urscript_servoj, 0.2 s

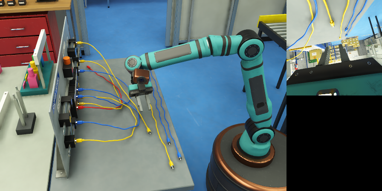R joints -8 15 91 52 93 -112, 721 272 968, -33 75 -57, -92 -40 0, 30. Camera 617 1256 1803, 9 -79 -61, -99 -11 0
servoj([-0.1405, 0.2587, 1.5817, 0.9136, 1.6244, -1.9495])
rq_move(186)

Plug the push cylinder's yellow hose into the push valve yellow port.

servoj([-0.1785, 0.2571, 1.6355, 0.9129, 1.5904, -1.9881])
